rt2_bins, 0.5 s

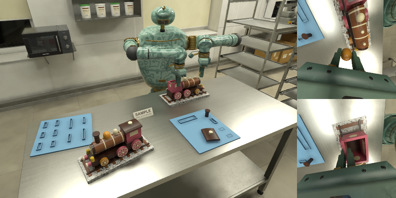R 445 63 135, 0 0 -100, -94 -34 0, 5. L 429 221 196, 0 1 -100, -98 18 1, 31. Base. Camera 1574 -210 719, -85 6 -52, 7 100 -1

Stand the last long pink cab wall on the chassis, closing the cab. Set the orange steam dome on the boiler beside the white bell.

0 128 128 124 128 128 128 255 128 128 128 128 128 128 193 128 128 128
